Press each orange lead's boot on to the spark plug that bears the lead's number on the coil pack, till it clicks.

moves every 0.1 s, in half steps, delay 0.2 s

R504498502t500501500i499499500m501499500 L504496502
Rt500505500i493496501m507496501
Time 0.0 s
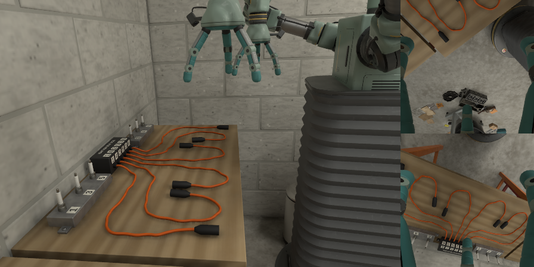C519 R547526491500600500476500403142t500418647i571541647m429541647e563479558 L510516401500600500524500597142t500582647i571459647m429459647e571454364

Rt500518505i477487506m523487506
Rt500519504i474485505m526485505
Rt500517503i474485503m526485503
Rt500511500i475485499m525485499
Rt500510499i478487498m522487498
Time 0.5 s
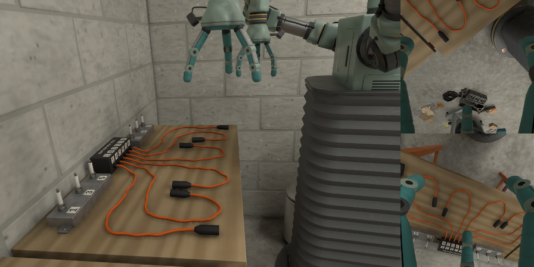C519 R547526491500600500476500403100t500436651i548528652m452528652e563479558 L510515401500600500524500597142t500582647i571459647m429459647e571454364

Rt500510498i480489498m520489498
Rt500513496i482490497m518490497
Ri483490496m517490496
hold
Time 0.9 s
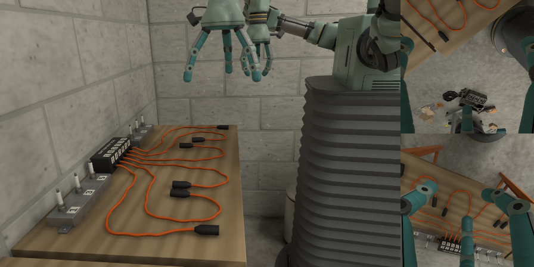C519 R547526491500600500476500403050t500451650i521512650m479512650e563479558 L510515401500600500524500597142t500582647i571459647m429459647e571454364

hold
hold
hold
hold
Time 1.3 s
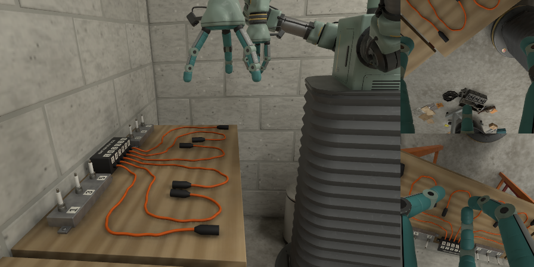C519 R547526491500600500476500403023t500458647i508504647m492504647e563479558 L510515401500600500524500597142t500582647i571459647m429459647e571454364

hold
R505496502
hold
hold
R505496504
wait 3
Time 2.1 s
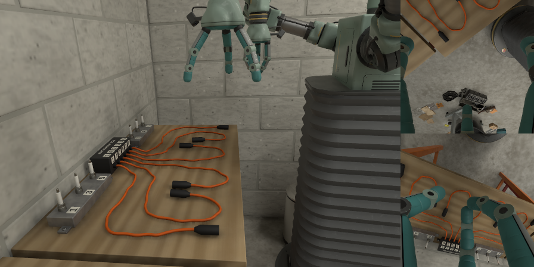C519 R547525491500600500476500403023t500458647i508504647m492504647e563478558 L510515401500600500524500597142t500582647i571459647m429459647e571454364

B501501501
B506506510
B516517527
B527529546
B534538559
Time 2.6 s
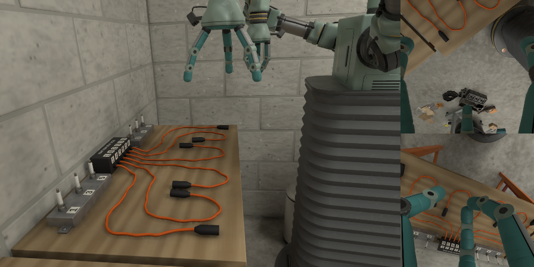C519 R547525489500600500478500403023t500458647i508504647m492504647e557478554 L511515399500600500522500597142t500582647i571459647m429459647e571454360

B537541564
B535539561
B529532549
B518520531
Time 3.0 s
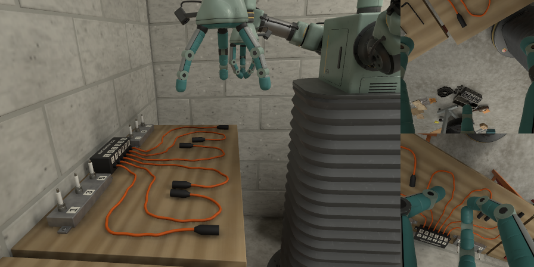C519 R527526461501600500493500400023t500458647i508504647m492504647e528479526 L506516366501600500506500600142t500582647i571459647m429459647e574454338

hold
hold
hold
hold
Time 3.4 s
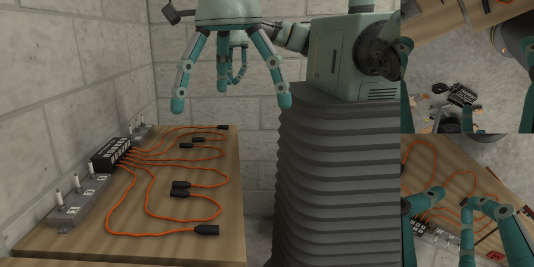C519 R521525446500600501501501400023t500458647i508504647m492504647e520478518 L508516350500600501499499600142t500582647i571459647m429459647e577453331

hold
hold
hold
hold
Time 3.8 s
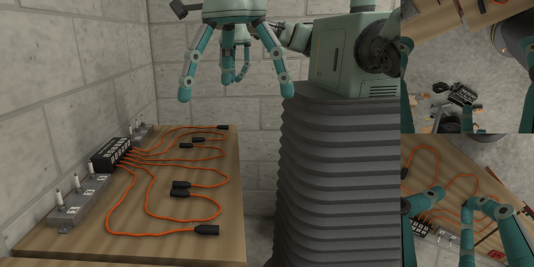C519 R522525449500600500501500400023t500458647i508504647m492504647e520478517 L508515353500600500499500600142t500582647i571459647m429459647e576454331

hold
hold
hold
L500500500
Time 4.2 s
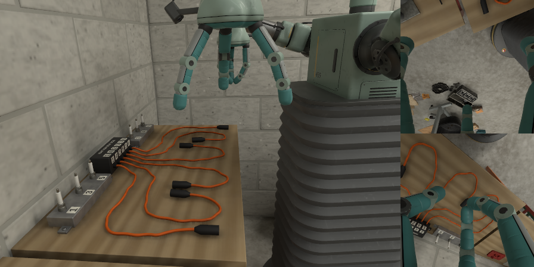C519 R522525448500600500501500400023t500458647i508504647m492504647e520478517 L508515352500600500499500600142t500582647i571459647m429459647e576454331

hold
hold
hold
R505498504
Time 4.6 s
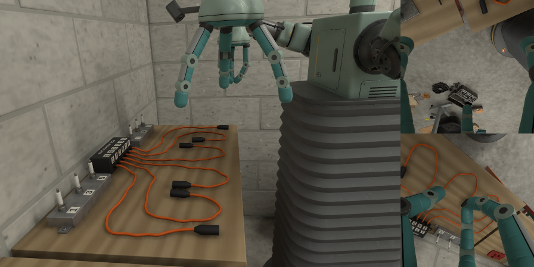C519 R521525448500600500501500400023t500458647i508504647m492504647e520478517 L508516352500600500499500600142t500582647i571459647m429459647e576454331

R505500502498496499500
R508504497495492496500
R512508492494488493500e497508501
R515512487491486490500e497508501
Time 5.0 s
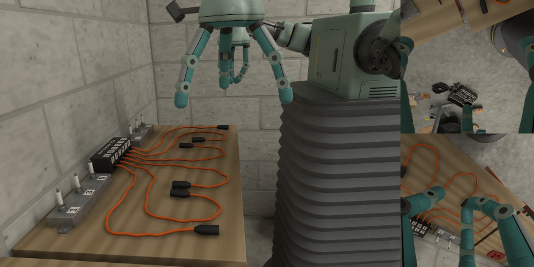C519 R522526448500600500502500400023t500458647i508504647m492504647e520479517 L508515352500600500499500600142t500582647i571459647m429459647e576454331

R518516484490482487500e497508501
R523518482488478484500e497512503
R527520477482474481500e497514503
R532520472478472480500e496518505 L503496503
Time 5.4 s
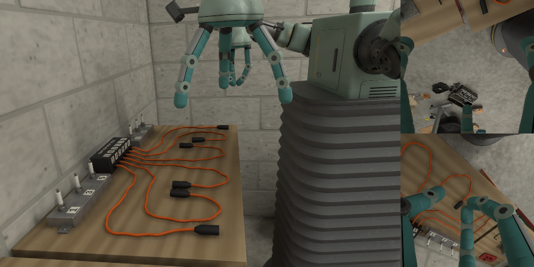C519 R524528445506600496509496401023t500458647i508504647m492504647e519480517 L508516352500600500499500600142t500582647i571459647m429459647e576454331

R536522468475472476500e494524504
R540520463472472475500e494526504
R543518457466470472500e493528506
R547516453462472472500e493530506
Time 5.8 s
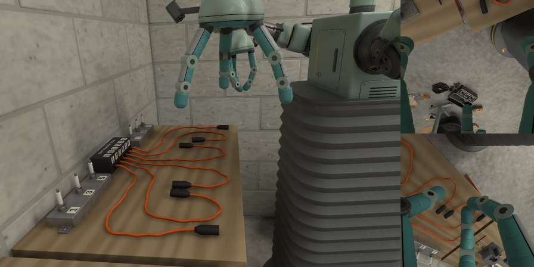C519 R529531441518598488523484404023t500458647i508504647m492504647e518483518 L508516352500600500499500600142t500582647i571459647m429459647e576454331

R547512448456474470500e493530506
R549506443453478468500e493534506
R546500439448482469500e494534508
R540492434444488469500e494538508
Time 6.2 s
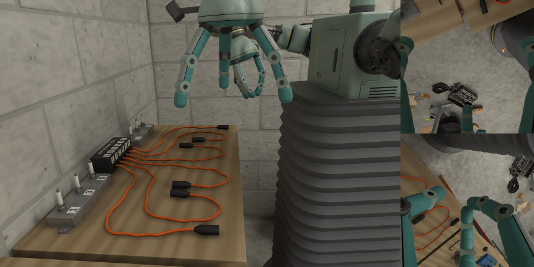C519 R536534433535590473532462413023t500458647i508504647m492504647e518487519 L508515352500600500499500600142t500582647i571459647m429459647e576454331

R532486431441494470500e494540508
R521482426439502469500e494542508
R509478425438510471500e495542507
R491476426438520473500e496544509
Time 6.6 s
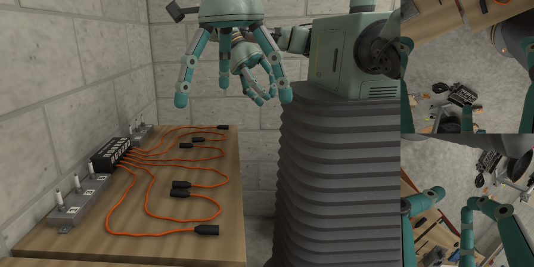C519 R542533422551572453529434431023t500458647i508504647m492504647e517492520 L508516352500600500499500600142t500582647i571459647m429459647e576454331

R471476426441530476500e496548509
R452482431443538480500e497550512
R432490435450548485500e498548510
R415504441457556488500e499548506 Le492502503
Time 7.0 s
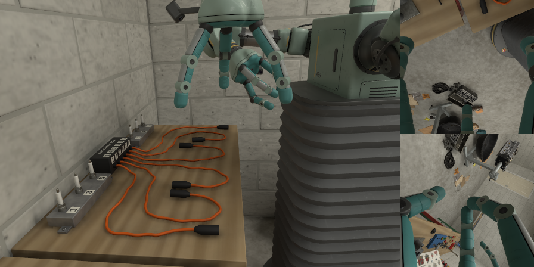C519 R541529409554545429513412454023t500458647i508504647m492504647e516498521 L508516352500600500499500600142t500582647i571459647m429459647e576454331

R401516448466562492500e497548503
R391532455476566496500e498548499
R387550464485568500500e498548490
R388568471496568505500
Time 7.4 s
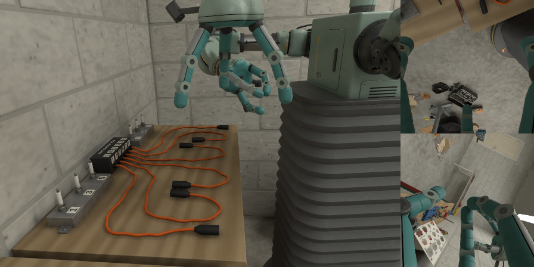C519 R528529399534524409496404474023t500458647i508504647m492504647e516505522 L508515352500600500499500600142t500582647i571459647m429459647e576454331

R394582478507566510500
R401594483520562513500e497538466
R411598489530558515500e497532457
R419604495540552518500e497530451
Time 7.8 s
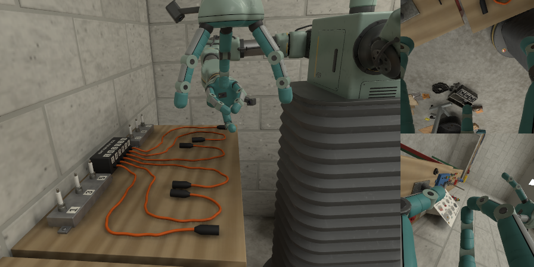C519 R509539394500521402490403479023t500458647i508504647m492504647e516511519 L508516352500600500499500600142t500582647i571459647m429459647e576454331

R429604504549546517500e498526445
R433598512556540516500e499520443
R438590523562536514500e499506443
R443580532563530510500e500502441
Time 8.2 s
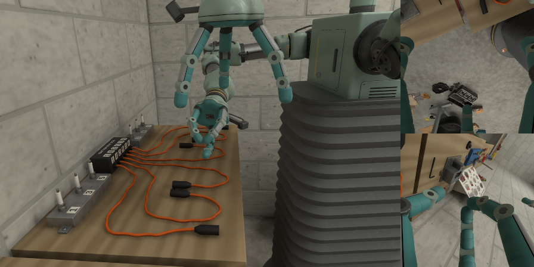C519 R495555393472538412491408463023t500458647i508504647m492504647e515516512 L508515352500600500499500600142t500582647i571459647m429459647e576454331

R447570540565526506500e500492441
R451558546565522502500e501490444
R457546553564518498500e502488451
R465536555561514494500e503486453
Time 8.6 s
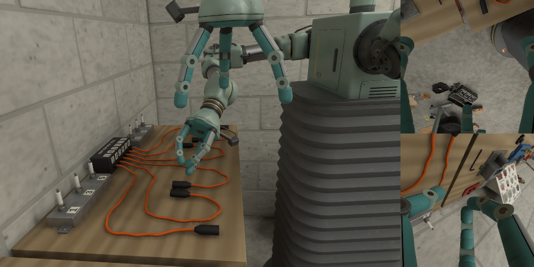C519 R485568397457561434488423437023t500458647i508504647m492504647e515516504 L508516352500600500499500600142t500582647i571459647m429459647e576454331

R475526557559510491500e503486453
R484520556554506486500e503486458
R495514552551504483500e504486456
R501506548547500481500e505486463
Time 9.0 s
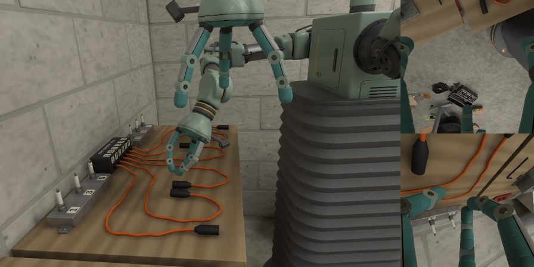C519 R479575406454580460481447417023t500458647i508504647m492504647e516513497 L508515352500600500499500600142t500582647i571459647m429459647e576454331

R509500543541496481500e504488465
R514496539537494479500e505488467
R517494536533492479500e505488469
R519494530530492481500e505488467
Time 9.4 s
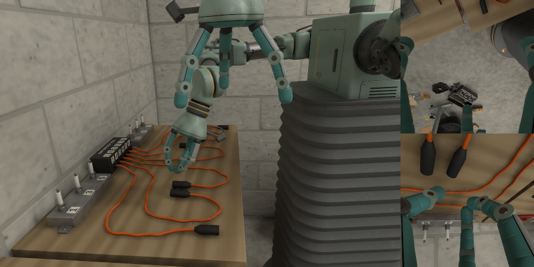C519 R479577414462591481477471407023t500458647i508504647m492504647e516511493 L508515352500600500499500600142t500582647i571459647m429459647e576454331

R519492526526492481500e506492472
R521490522521492481500e505494474
R521488518518490484500e504498476
R517488516515492485500
